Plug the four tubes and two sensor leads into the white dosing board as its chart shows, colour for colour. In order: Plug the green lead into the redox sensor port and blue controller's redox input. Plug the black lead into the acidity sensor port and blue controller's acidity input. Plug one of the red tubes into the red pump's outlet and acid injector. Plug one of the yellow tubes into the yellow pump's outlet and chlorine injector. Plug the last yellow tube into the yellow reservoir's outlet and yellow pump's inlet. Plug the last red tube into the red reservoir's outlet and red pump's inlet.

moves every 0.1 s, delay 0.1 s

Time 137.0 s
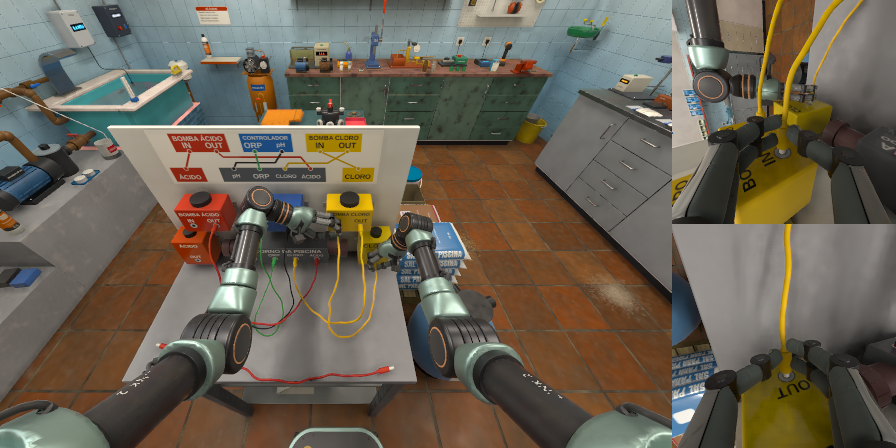C545 R534674371466594508406466498005t500490644i512510646m488513647e556613287 L498630371584554508446584502005t500511644i512490645m488487646e446612288 E500546

hold
R501497501501500500500
hold
hold
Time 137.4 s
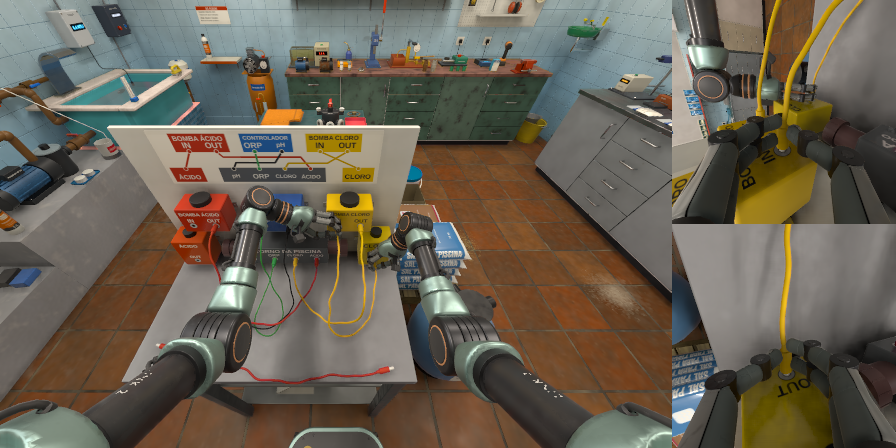C545 R534674371466594508406466498005t500490644i512510646m488514647e556613287 L498630371584554508446584502005t500511644i512490645m488487646e446612288 E500546

R500498505 L499499504
R500498508 L499499508
R500497511 L499498511
R501498513 L499499513
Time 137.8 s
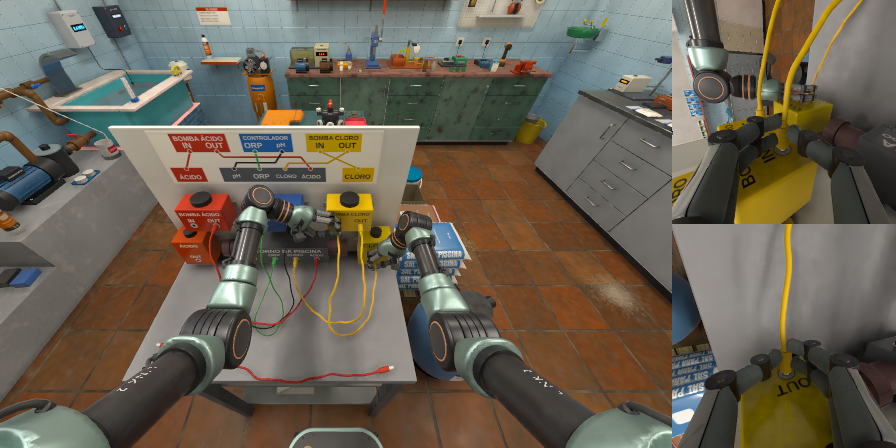C545 R534674373466594507406466498005t500490644i512510646m488513647e556612290 L498630373584554507446584502005t500511644i512490645m488487646e446611291 E500546

R501498513 L499499513
R500499512 L499499511
hold
hold
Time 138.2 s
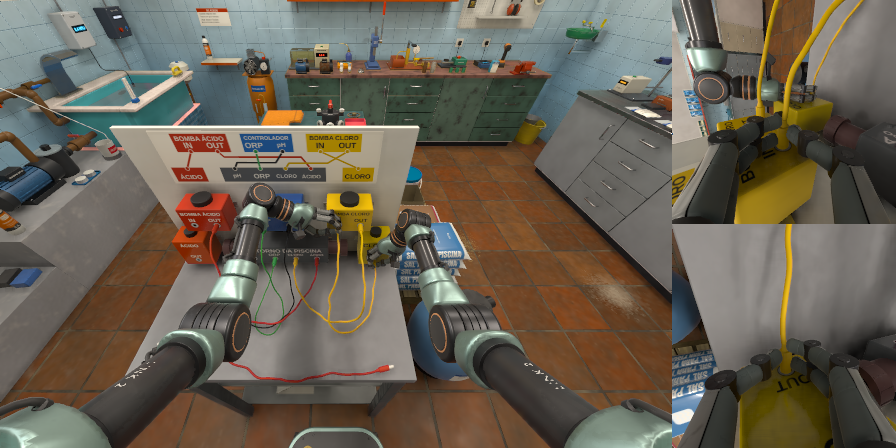C545 R534674375466594506406466498005t500490644i512510646m488513647e556609293 L498630375584554507446584502005t500511644i512490645m488487646e446609294 E500546

R501498511 L500499510
hold
R501498509 L499499508
R501498505 L499499505
R501498503 L499499502
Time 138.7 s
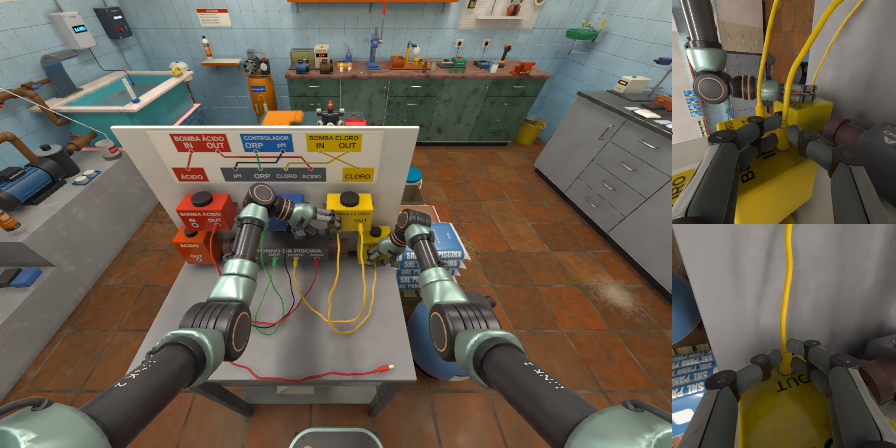C545 R534674375466594506406466498005t500490644i512510646m488513647e556609294 L498630375584554507446584502005t500511644i512490645m488487646e446609294 E500546

R500499500 L499499499
R500498499 L499499498
R500498498 L499499498
hold
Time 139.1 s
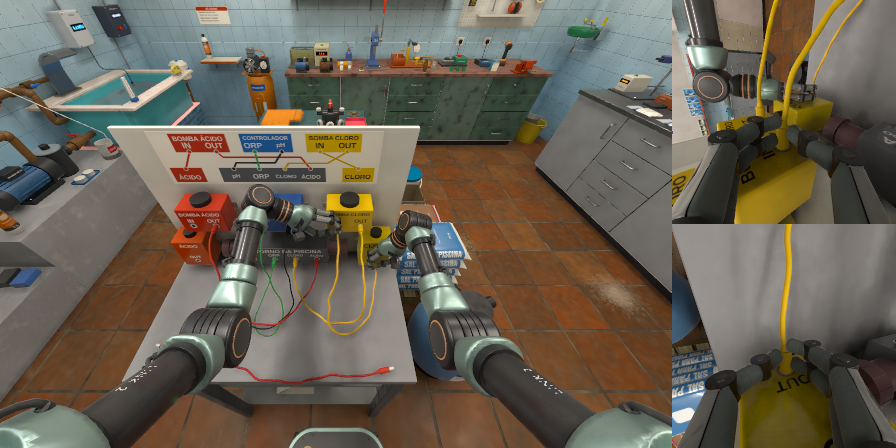C545 R534674373466594507406466498005t500490644i512510646m488513647e556611289 L498630373584554508446584502005t500511644i512490645m488487646e446611290 E500546

L499499498
hold
hold
Rt500526484i500477488m500476488 Lt500474484i500521489m500523488
Rt500512493i500489494m500488494 Lt500488493i500509495m500511494
